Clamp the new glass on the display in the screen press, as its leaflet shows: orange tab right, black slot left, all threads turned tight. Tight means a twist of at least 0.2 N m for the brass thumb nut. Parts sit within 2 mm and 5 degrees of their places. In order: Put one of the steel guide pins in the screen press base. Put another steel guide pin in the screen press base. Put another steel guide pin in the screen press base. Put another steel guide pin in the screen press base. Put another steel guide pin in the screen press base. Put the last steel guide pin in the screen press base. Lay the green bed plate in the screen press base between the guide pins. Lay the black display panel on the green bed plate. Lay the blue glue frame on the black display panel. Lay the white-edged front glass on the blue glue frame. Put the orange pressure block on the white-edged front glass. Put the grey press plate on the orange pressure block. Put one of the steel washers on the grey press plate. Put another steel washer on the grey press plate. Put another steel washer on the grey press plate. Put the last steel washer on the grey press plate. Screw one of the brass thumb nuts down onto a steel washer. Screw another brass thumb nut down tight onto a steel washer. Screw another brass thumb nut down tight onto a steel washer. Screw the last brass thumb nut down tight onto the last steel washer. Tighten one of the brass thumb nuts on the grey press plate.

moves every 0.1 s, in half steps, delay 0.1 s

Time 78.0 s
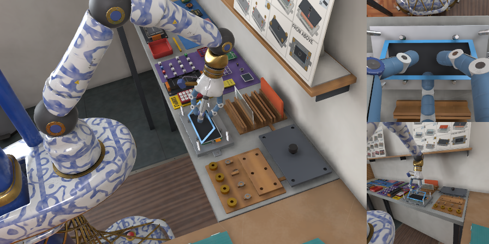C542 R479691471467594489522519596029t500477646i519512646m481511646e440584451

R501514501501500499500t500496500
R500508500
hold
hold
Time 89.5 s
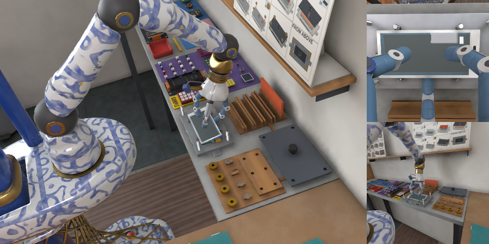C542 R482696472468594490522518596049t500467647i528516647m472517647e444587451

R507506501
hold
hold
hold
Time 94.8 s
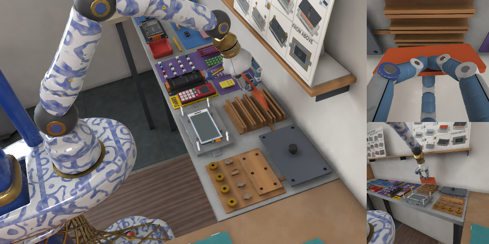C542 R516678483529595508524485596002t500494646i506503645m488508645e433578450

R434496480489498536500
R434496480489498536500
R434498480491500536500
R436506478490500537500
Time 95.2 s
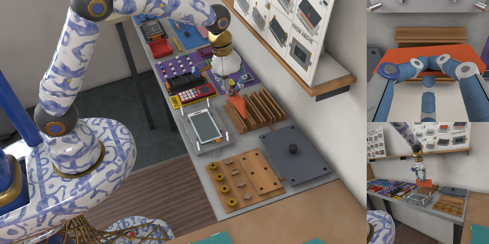C542 R501677478505600501525498597002t500494646i506503645m488508645e432577449

R438514481490500537500e517514511
R441522484490500534500
R447524486491500533500
R460522487492500526500
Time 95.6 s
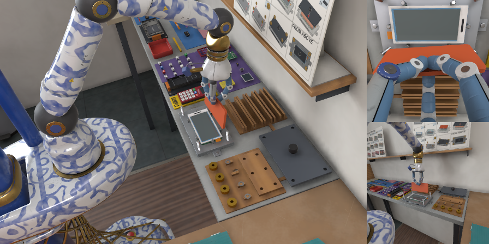C542 R488680474481598494524511596002t500494646i506503645m488508645e434579450

R476514491495500517500m511492494
R487506496497500509500
hold
hold
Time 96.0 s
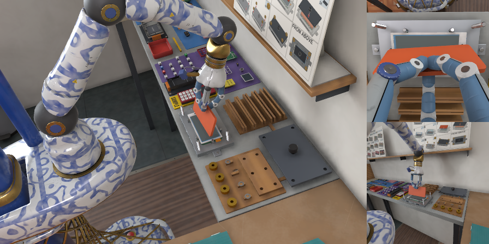C542 R481683472468594490522518596002t500494646i506503645m488508645e438582450

R490504496499504504500
R480510492496510507500
R480512492497510506500
R483512495499506504500
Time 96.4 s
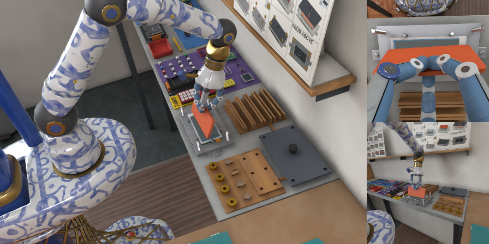C542 R479684471465593490525519595002t500494646i506503645m488508645e438582450

R487510496
R493508499t500508496i491495495m509494496
R496504499t500503499i497498499m503498499
R499502499t500499500i501500500m499500500
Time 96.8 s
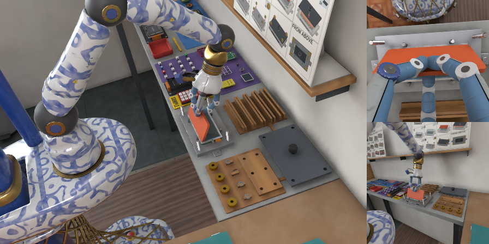C542 R476687470463592490527521594003t500493646i506503645m488508646e438582450

Ri501501500m499501500
Rt500499499
Rm500500499
Rt500499499i501501499m499500499
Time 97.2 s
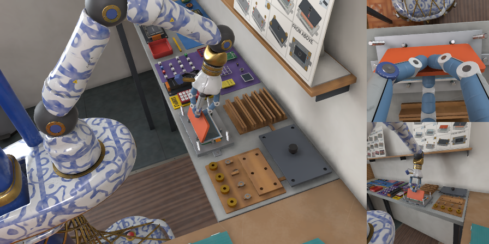C542 R476687470463592490527521594007t500491647i508504646m486510646e438582450

R501502501500498500500t500498500i502501499m498501499
R504502501501498499500t500498500m497501500
R504504501501498499500t500493501i505503501m496502501
R504506501500496497500t500494500i505503501m496501501
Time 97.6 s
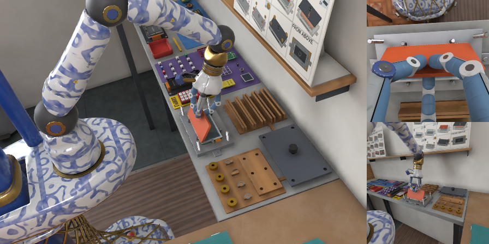C542 R477688471464593491526520594012t500489646i510504645m483511645e439582450

R504508501500496497500t500493500i506504501m495502501
R504508501501496499500i504503501
R506510500503498497500t500495500i505504501m495502500
R507512501501498496500t500496500m496502500
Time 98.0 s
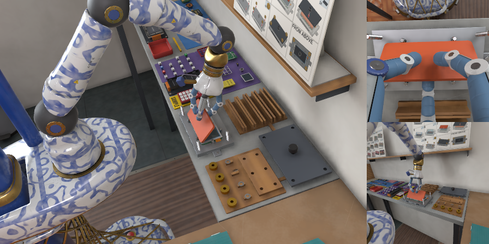C542 R478689471465593490524519595025t500481647i516508646m478513647e439583451

R504512501500496497500t500495500i505503500m495503500
R501514501m496502500
R500514500501498499500t500495500i505503500m494503500
R500514500t500496500m494503499
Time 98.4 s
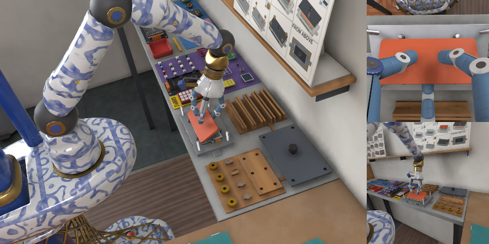C542 R479692471467594490522518596037t500476646i521512647m472516647e440584451

hold
hold
hold
hold
R500500500m501499501
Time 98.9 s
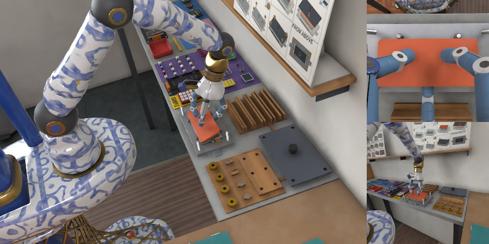C542 R479694471467594490522518596046t500472647i524514647m467519646e441585451

R499502501t500497500i502502500m500500501
R499504501
R497508500t500496500i504502500m498502500
R496510499t500497500
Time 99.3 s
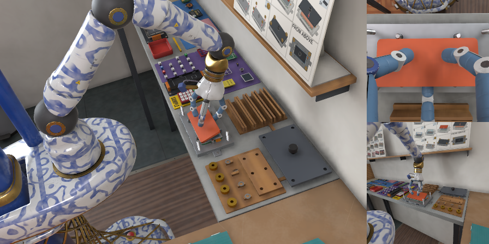C542 R479694471468594490522518596049t500470647i525515647m466519647e441585451

R497508500
R506504503
R513504504
R516502504m499501500
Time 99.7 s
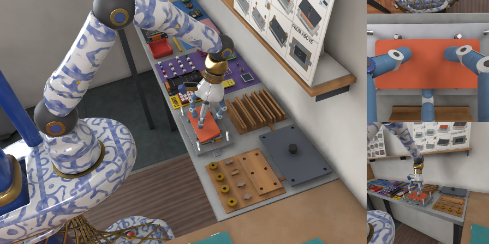C542 R479696471468594490522518596054t500467647i528516647m466520646e442585451

R514500502
R511500502m501499500
R509502503m503498500
R506504503m504498500
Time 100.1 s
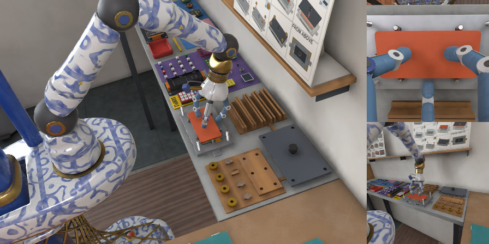C542 R482696472467594490522518596054t500467647i528516647m465521647e444587452

R506506503m504497500
R504504501m504497500
hold
Rm502499500
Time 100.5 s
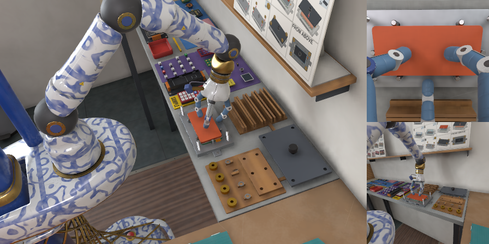C542 R483697473467594490522518596051t500467647i528516647m469517647e445589452

hold
R499498499500500497500
R496492499503500491500
R490486496505500483500
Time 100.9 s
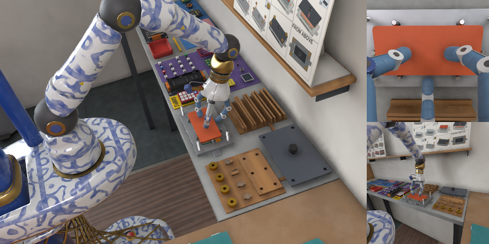C542 R483697472469595490523517596049t500467647i528516647m471516647e444588452

R481486494508500474500
R473492491509500467500
R469498490509500464500
R467502491509500464500
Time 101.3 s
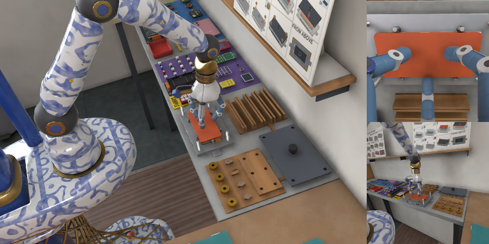C542 R479695471488599496525507597049t500467647i528516647m471516647e434579450

R467504491510500466500
R467504491510500466500
R471502493509500470500
R476504494508500474500
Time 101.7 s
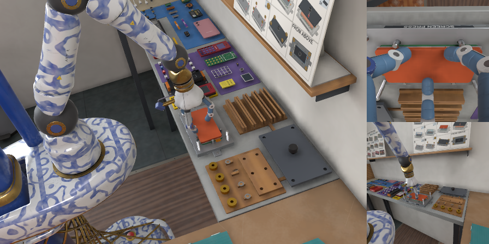C542 R473696470514599503525494597049t500467647i528516647m471516647e421570447

R486512495504500484500
R496516499501500493500
R503512503
R504504501
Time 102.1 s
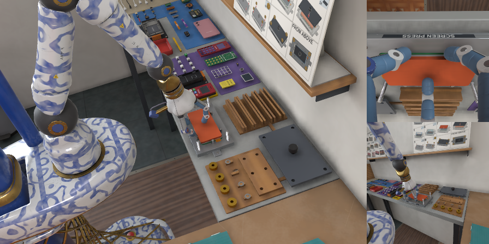C542 R471699469524597506524488596049t500467647i528516647m471516647e416569448

R506500500
R504500501
hold
R501498501
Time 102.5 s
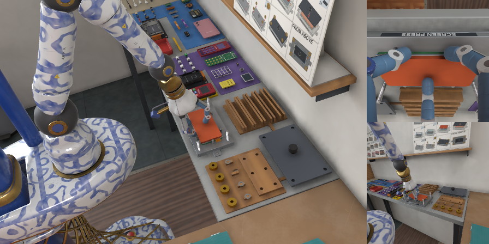C542 R472699469524597506524489596049t500467647i528516647m471516647e418569449

hold
hold
hold
R501470499t500502500i498499500m501499500
R510442495t500505500i495498500m504498500
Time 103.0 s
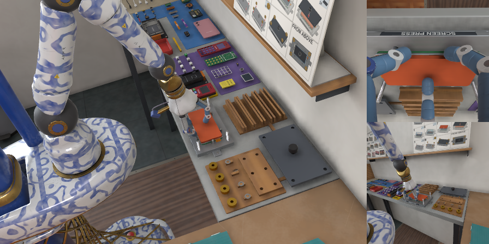C542 R472698469523597506524489596049t500467647i528516647m471516647e418569449

R540440477m504498500
R574458462501500499500t500504500m504498500
R594476451t500504499i494496498m505497498
R599484447t500501500i499499500m502499500
